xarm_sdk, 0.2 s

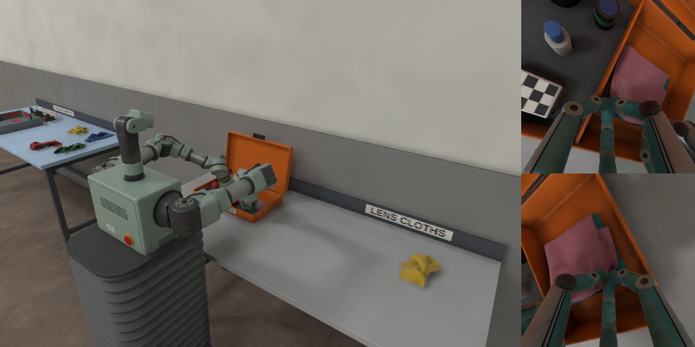R 651 -16 42, 43 8 -90, -78 -47 -42, 0, tips 0 -12 145, 6 3 143, -4 4 143. L 651 97 56, 43 -9 -90, 76 -50 42, 0, tips 0 10 144, 4 0 142, -5 -5 143. Base. Camera -561 -948 966, 73 53 -43, 59 -80 1
right.set_servo_cartesian([650.7, -15.9, 42.2, -154.9, -7.8, -62.7])
right.set_gripper_position(2)
right.move_thumb(0.0, -12.0, 145.3)
right.move_index(6.2, 2.8, 142.8)
right.move_middle(-4.2, 3.9, 142.8)
left.set_servo_cartesian([651.4, 96.5, 55.7, 155.1, -8.4, 60.6])
left.set_gripper_position(0)
left.move_thumb(0.0, 9.7, 143.8)
left.move_index(4.3, 0.0, 141.8)
left.move_middle(-5.1, -4.8, 143.3)
base.move(0.0, 0.0, 0.0)

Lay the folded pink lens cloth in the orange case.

right.set_servo_cartesian([641.7, -14.8, 36.7, -155.5, -7.2, -62.6])
right.set_gripper_position(0)
right.move_thumb(0.0, 0.7, 138.3)
right.move_index(-6.7, -3.6, 134.5)
right.move_middle(7.8, -4.4, 134.5)
left.set_servo_cartesian([643.6, 96.9, 52.9, 155.9, -8.1, 60.4])
left.move_thumb(0.0, -0.5, 138.2)
left.move_index(-7.9, 4.8, 133.7)
left.move_middle(8.2, 4.3, 133.5)
